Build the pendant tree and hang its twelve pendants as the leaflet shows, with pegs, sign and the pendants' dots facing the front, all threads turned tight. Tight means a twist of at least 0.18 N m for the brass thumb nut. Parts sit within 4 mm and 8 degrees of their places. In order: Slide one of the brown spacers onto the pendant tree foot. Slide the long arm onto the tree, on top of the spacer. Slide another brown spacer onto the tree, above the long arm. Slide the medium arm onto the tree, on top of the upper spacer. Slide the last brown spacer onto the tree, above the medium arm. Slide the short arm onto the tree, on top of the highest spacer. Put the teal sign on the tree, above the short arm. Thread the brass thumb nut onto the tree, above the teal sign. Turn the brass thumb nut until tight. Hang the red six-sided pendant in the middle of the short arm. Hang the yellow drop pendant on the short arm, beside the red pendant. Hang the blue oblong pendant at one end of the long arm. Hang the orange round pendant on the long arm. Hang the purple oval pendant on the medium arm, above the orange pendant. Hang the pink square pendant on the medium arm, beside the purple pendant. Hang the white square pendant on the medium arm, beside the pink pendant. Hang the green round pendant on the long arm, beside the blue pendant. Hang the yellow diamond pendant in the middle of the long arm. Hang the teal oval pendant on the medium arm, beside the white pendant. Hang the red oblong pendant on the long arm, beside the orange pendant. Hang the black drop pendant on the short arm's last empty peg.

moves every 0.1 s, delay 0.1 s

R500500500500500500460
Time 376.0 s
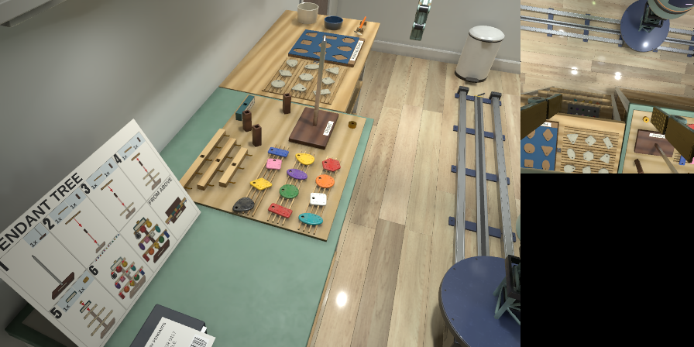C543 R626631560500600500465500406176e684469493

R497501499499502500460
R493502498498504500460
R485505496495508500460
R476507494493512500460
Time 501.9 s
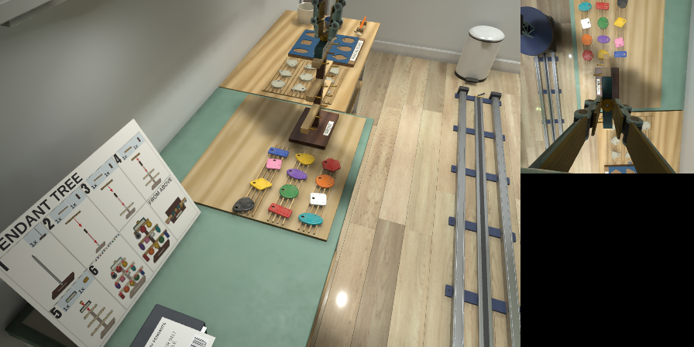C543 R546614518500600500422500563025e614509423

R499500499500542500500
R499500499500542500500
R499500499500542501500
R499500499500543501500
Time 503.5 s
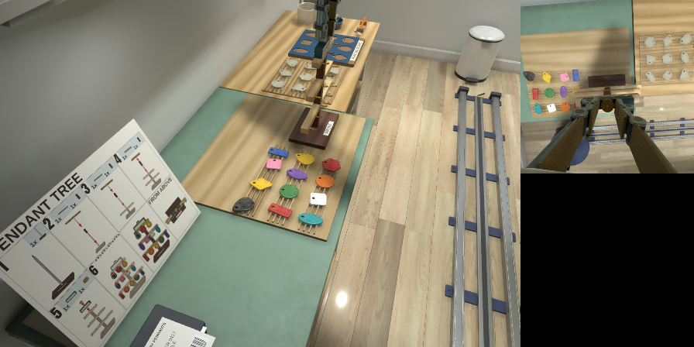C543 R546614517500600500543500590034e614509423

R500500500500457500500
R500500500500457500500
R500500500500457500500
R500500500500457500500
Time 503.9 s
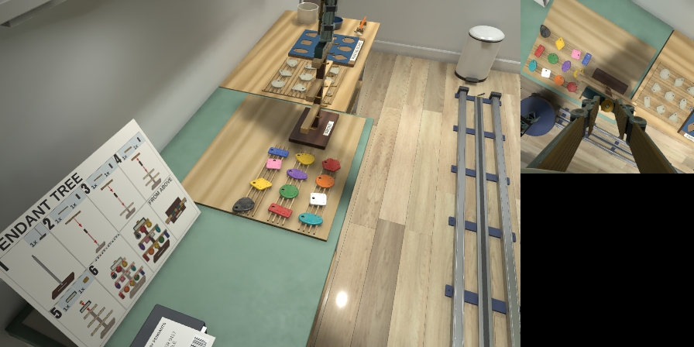C543 R546614517500600500483500598034e614509423

R500500500500457500500
R500500500500457500500
R500500500500457500500
R500500500500457500500
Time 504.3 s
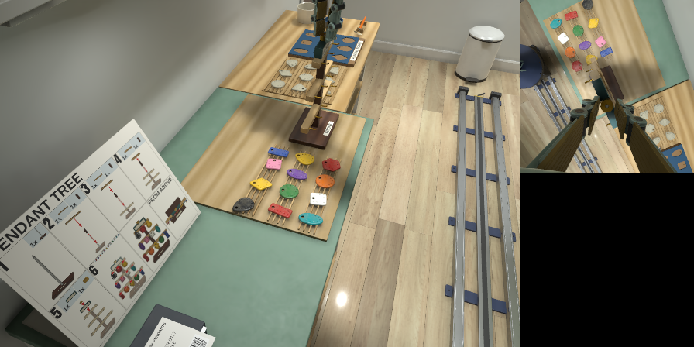C543 R546614517500600500429500570034e614508423

R500500500500457500500
R500500500500458500500
R500500500500457500500
R500500500500457500500
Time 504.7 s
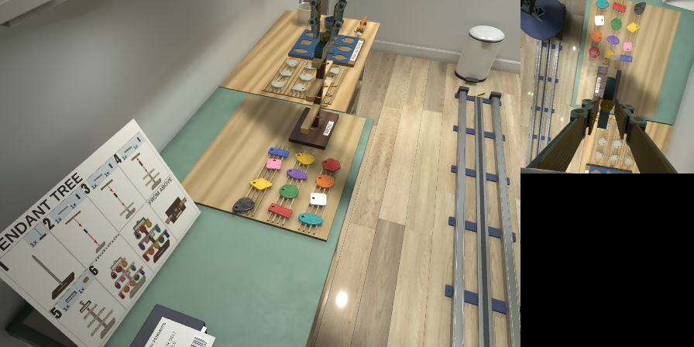C543 R546614517500600500401500516034e614508423

R500500500500457500500
R500500500500458500500
R500500500500458500500
R500500500500457500500
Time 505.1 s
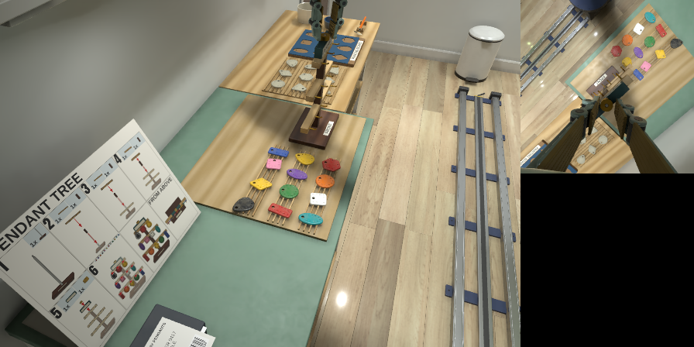C543 R546614517500600500410500456034e614509423

R500500500500457500500
R500500500500457500500
R500500500501458500500
R500500500501457500500
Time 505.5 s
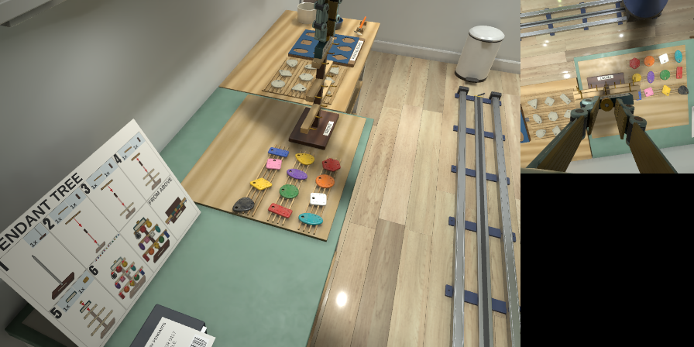C543 R546614517500600499452499412034e614509423

R500500499500457500500
R500500500500457499500
R500501500500457500500
R500499500500457500500
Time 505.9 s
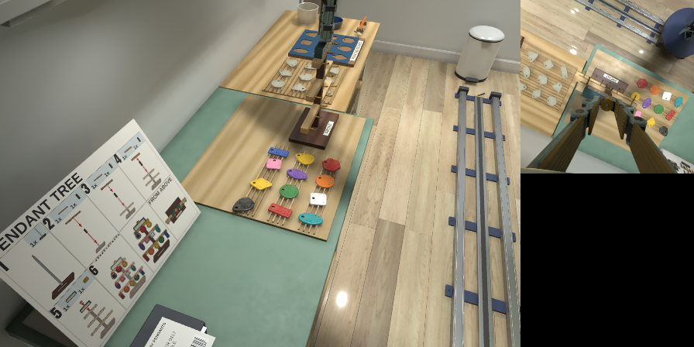C543 R546614517500600500512500401034e614509423

R501500501500458500500
R500500500500458500500
R500500500500457500500
R500500500500457500500
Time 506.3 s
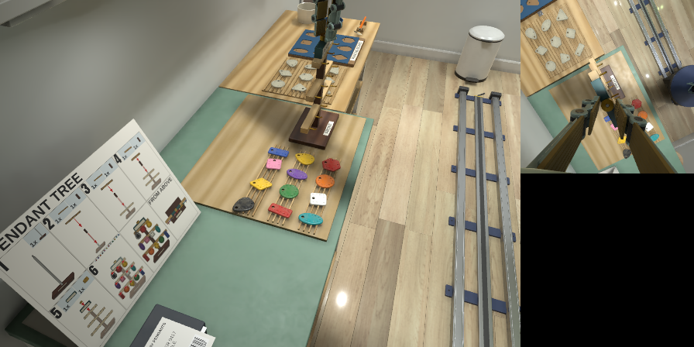C543 R546614517500600500567500426034e614509423

R500501500500457500500
R500500500500457500500
R500499500500457500500
R500500500500459500500
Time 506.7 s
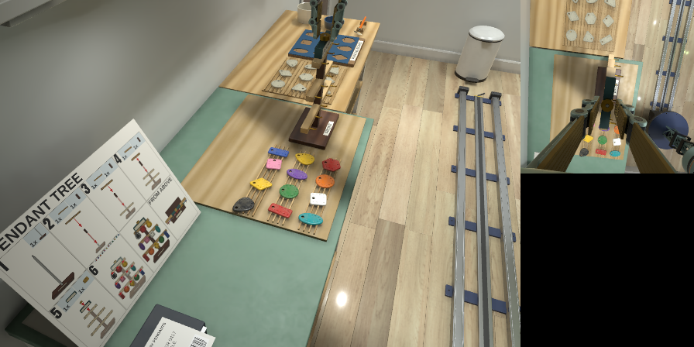C543 R546614517500600500598500479034e614509423

R500500500500466500500
R500500500500474500500
R500500500500486500500
hold
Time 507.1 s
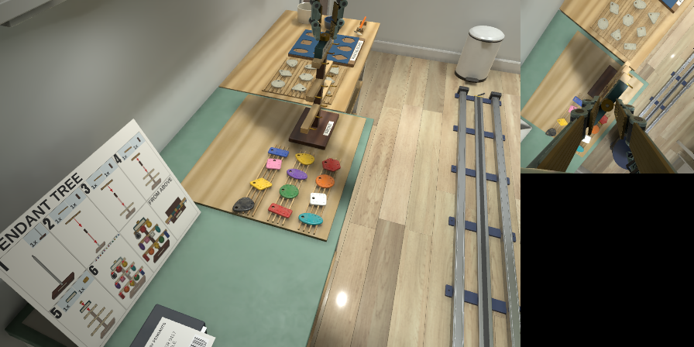C543 R546614517500600500597500524034e614509423

hold
R500500500500501501484
hold
R500499500500500500500
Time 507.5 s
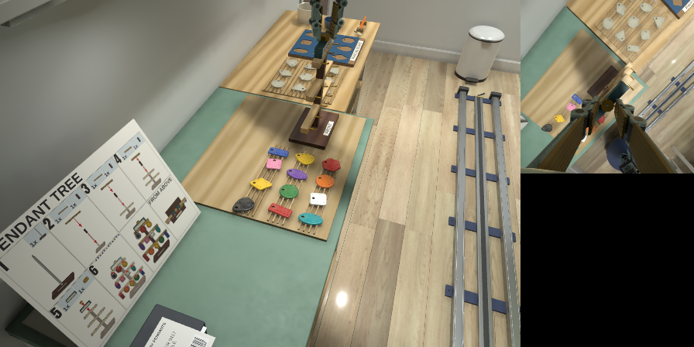C543 R546614517500600500597500524034e614509423

hold
hold
hold
hold
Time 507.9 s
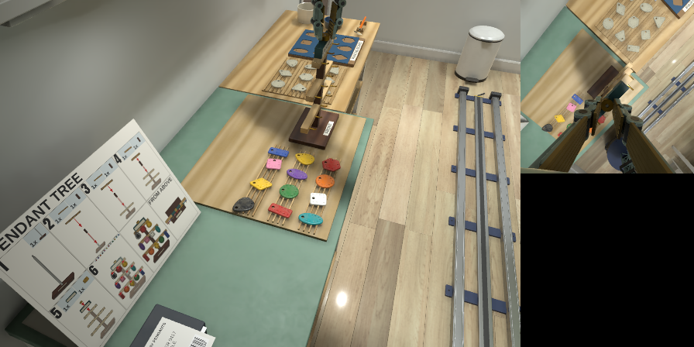C543 R546614517500600500597500524025e614509423

R499500500500500500490
hold
hold
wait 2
R500500500500517500500
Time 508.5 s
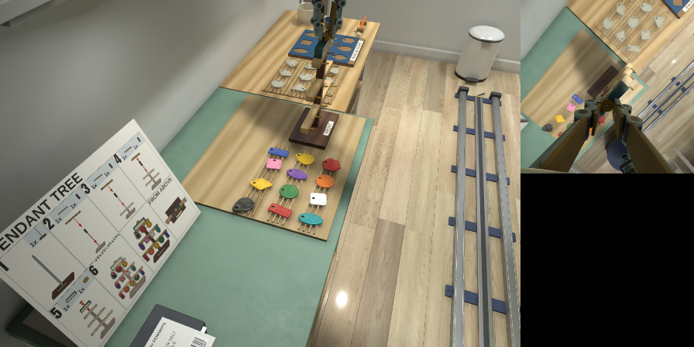C543 R546614518500600500597500524025e614509423

R500500500500534500500
R500500499500542500500
R499500500500542500500
R499500500500541500500
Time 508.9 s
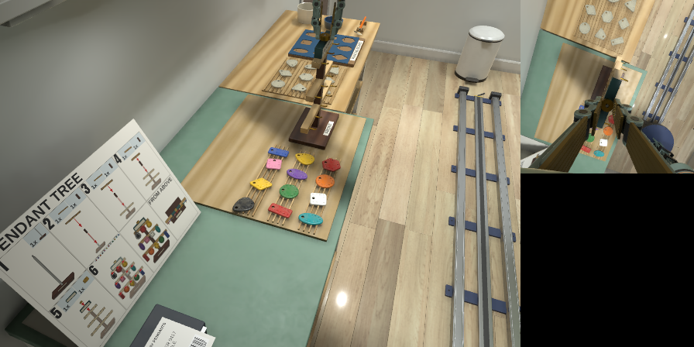C543 R546614517500600500596500472025e614509423

R499500500500535500500
R500500499500525500500
R500500499500517500500
R499500500500514500500
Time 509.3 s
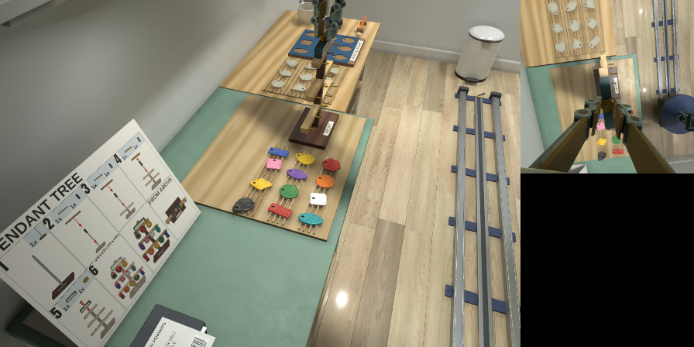C543 R546614517500600500578500437025e614509423

R499500500500513500500
R499500500500514500500
R500500500500500500500
hold
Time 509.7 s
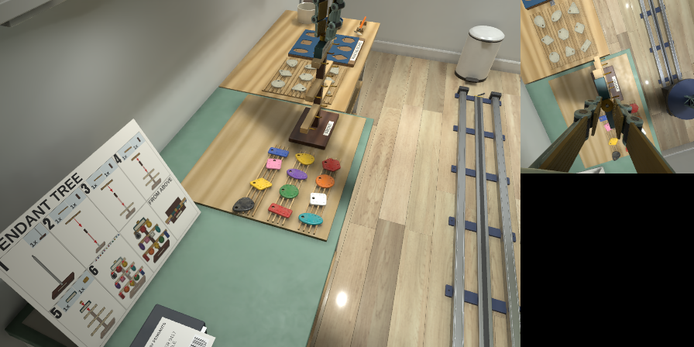C543 R546614517500600500568500427025e614509423

hold
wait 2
R500500500500500500500
R500500500500503500500
R500500500500506500500
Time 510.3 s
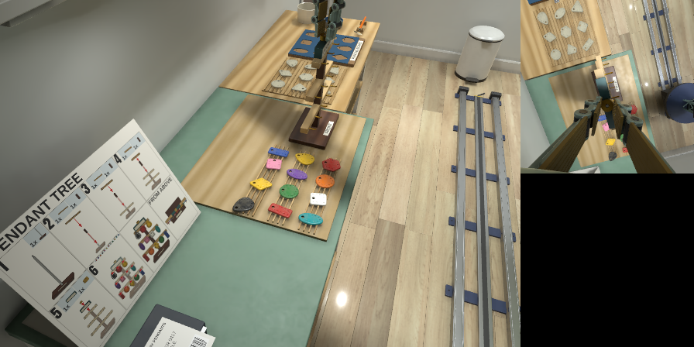C543 R546614517500600500570500429025e614509423

R499500500500507500500
R499500500500506500500
R500500500500505500500
R500500500500504500500
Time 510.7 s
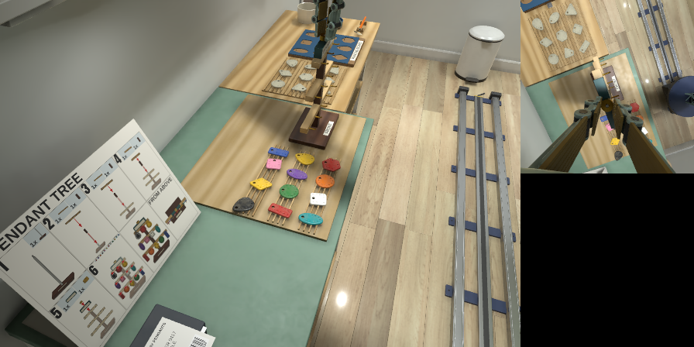C543 R546614517500600500564500423025e614509423

hold
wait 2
R500500500500500500511
hold
hold
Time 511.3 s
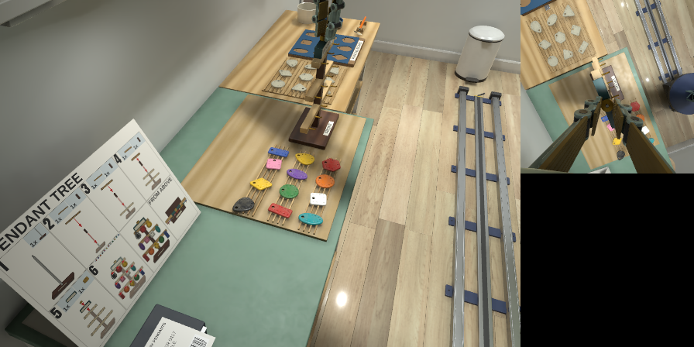C543 R546614517500600500562500422025e614509423

hold
hold
hold
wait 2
R500500500500483500500
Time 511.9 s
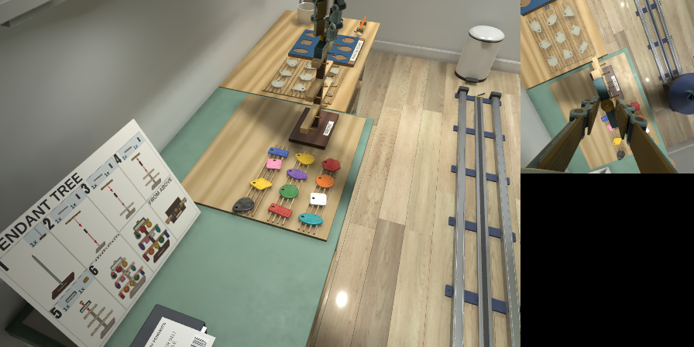C543 R546614517500600500562500422036e614509423

R500500500500466500500
R500500500500458500500
R500500500500459500500
R500500500500465500500
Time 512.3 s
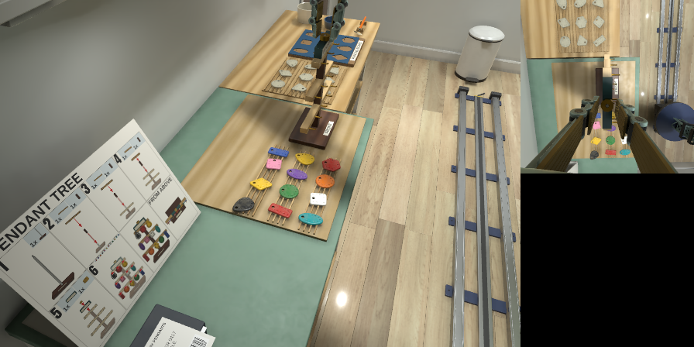C543 R546614517500600500593500464036e614509423

R500501500500473500500
R500501500500485500500
hold
hold
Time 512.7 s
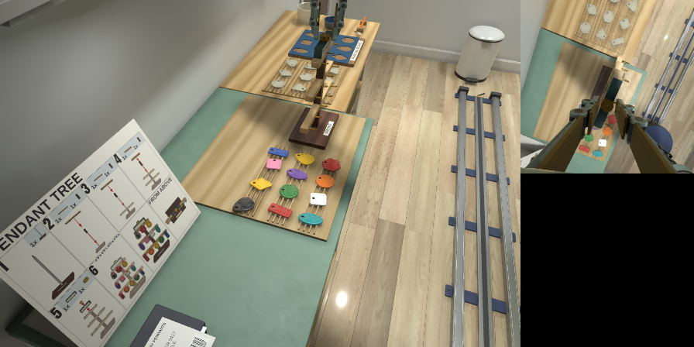C543 R546614517500600500599500489036e614509423

R500499500500500500482
hold
hold
hold
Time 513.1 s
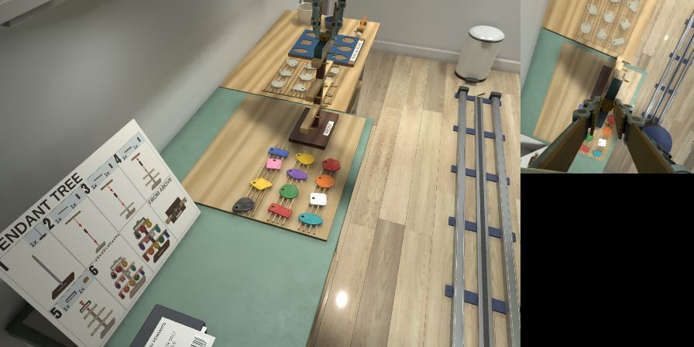C543 R546614517500600500599500489025e614509423

hold
hold
hold
R500500500500501500490
hold
R500500500500500500500
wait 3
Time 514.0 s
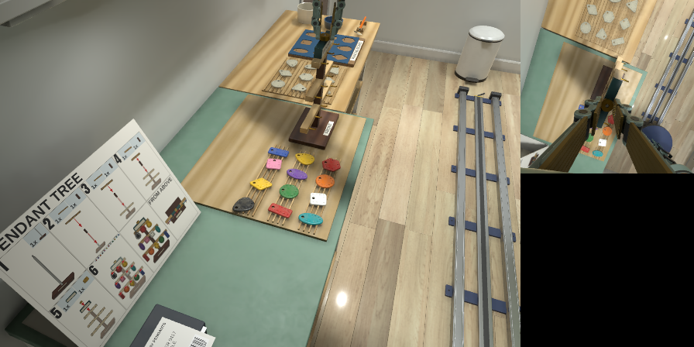C543 R546614517500600500599500488025e614509423

R500501500500517500500
R500501500500534500500
R500501500500543500500
R500501500500543500500
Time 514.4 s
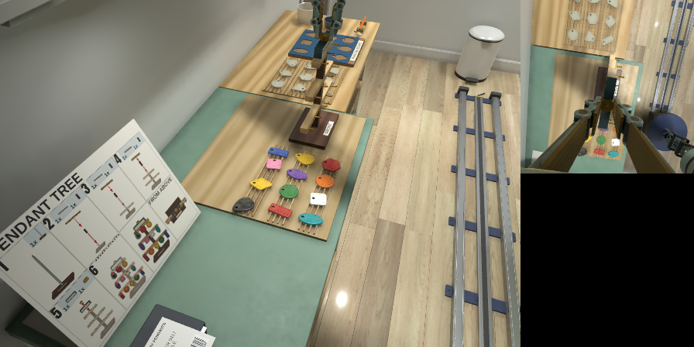C543 R546614517500600500588500452025e614509423

R500501500500543500500
R500501500500543500500
R500501500500543500500
R500501500500542500500
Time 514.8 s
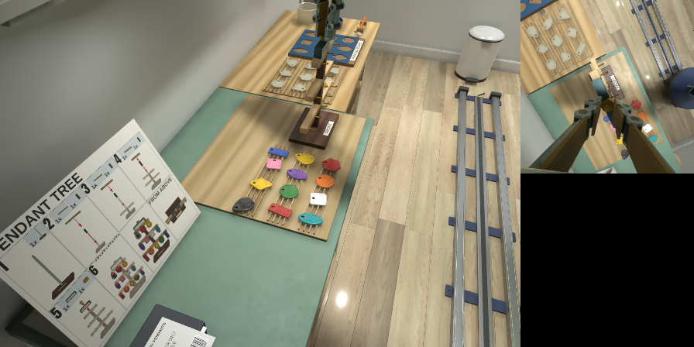C543 R546614517500600500544500410025e614509423

R500501500500533500500
R500501500500522500500
R500501500500515500500
R500501500500514500500
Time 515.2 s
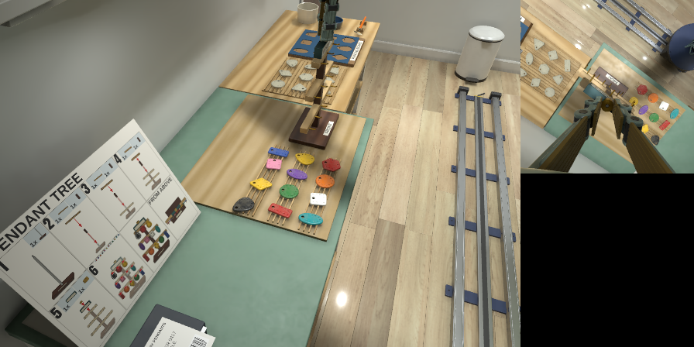C543 R546614517500600500508500400025e614509423

R500501500500514500500
R500501500500515500500
R500501500500515500500
R500501500500514500500
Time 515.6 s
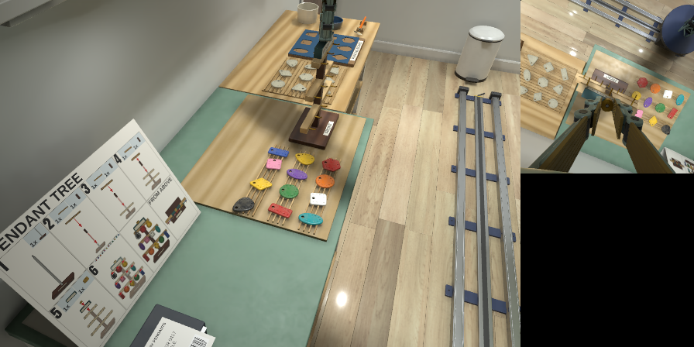C543 R546614517500600500487500401025e614508423

R500501500500514500500
R500501500500514500500
R500501500500514500500
R500501500500514500500
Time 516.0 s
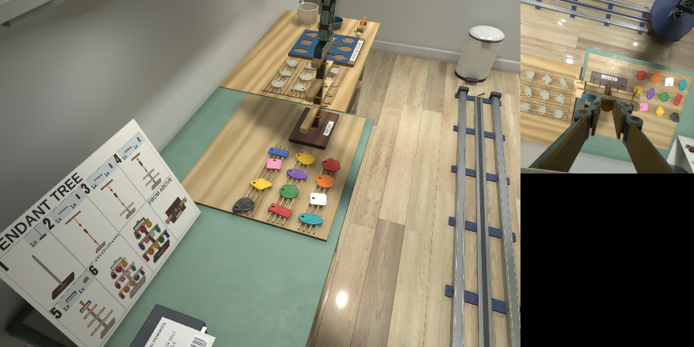C543 R546614517500600500468500405025e614508423

R500501500500515500500
R500501500500515500500
R500501500500514500500
R500501500500515500500
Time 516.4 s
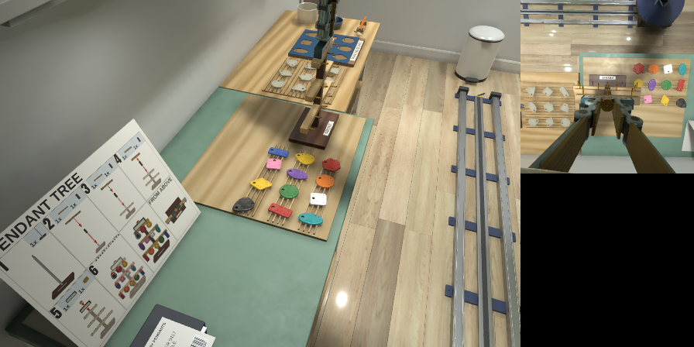C543 R546614517500600500449500414025e614508423

R500501500500523500500
R500501500500534500500
R500501500499541500500
R500501500499543500500
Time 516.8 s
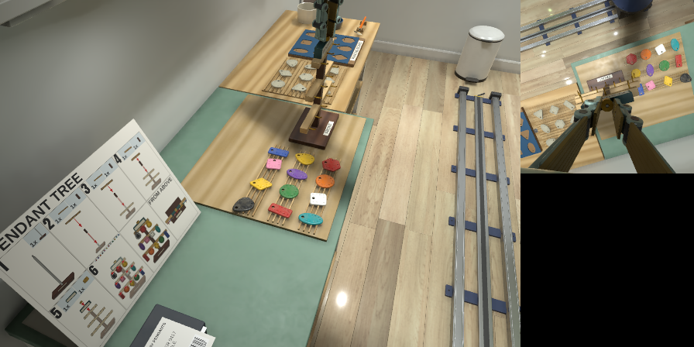C543 R546614517500600500418500443025e614509423

R500501500500543500500
R500501500500538500500
R500501500500528500500
R500500500500495500500
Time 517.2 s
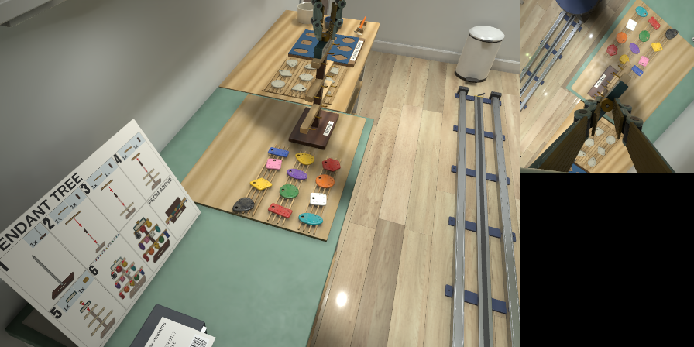C543 R546614517500600500400500492025e614509423

hold
hold
hold
hold
R500500500500509500500
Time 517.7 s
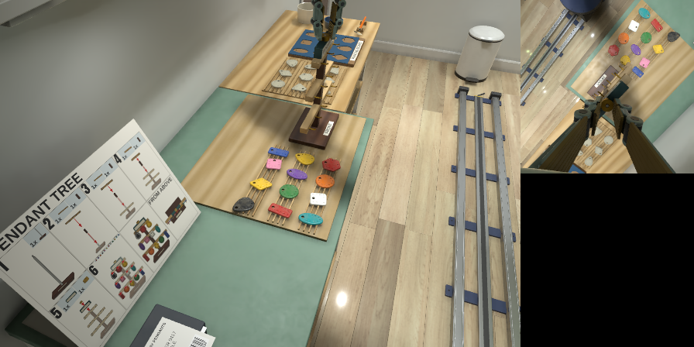C543 R546614517500600500402500479025e614509423

R500500500500518500500
R500500500500522500500
R500500500500520500500
R500500500500517500500
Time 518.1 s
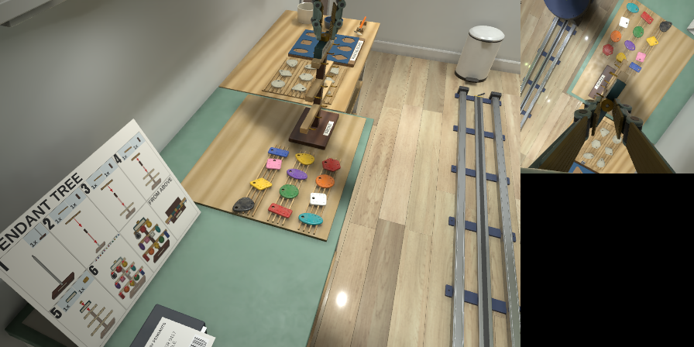C543 R546614517500600500400500502025e614509423

R500500500500513500500
R500500500500507500500
hold
hold
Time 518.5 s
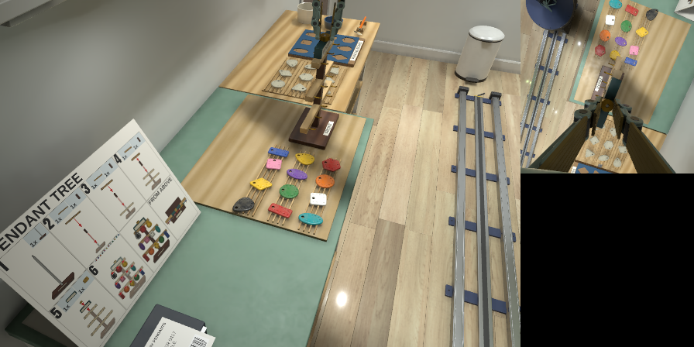C543 R546614517500600500401500516025e614509423

R500500500500501500511
hold
hold
hold
hold
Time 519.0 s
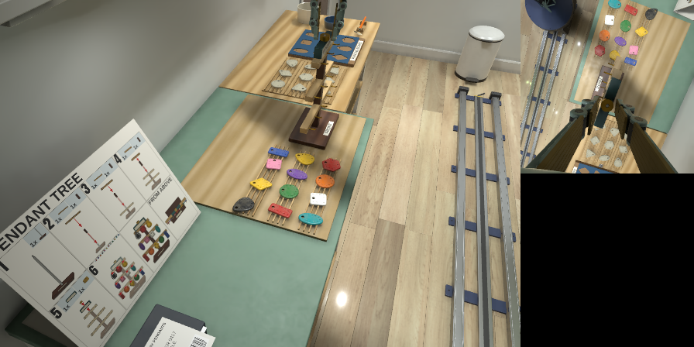C543 R546614517500600500401500517036e614509423

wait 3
R500495500
R500489499500500500530
R500481492501500501500
R500479483
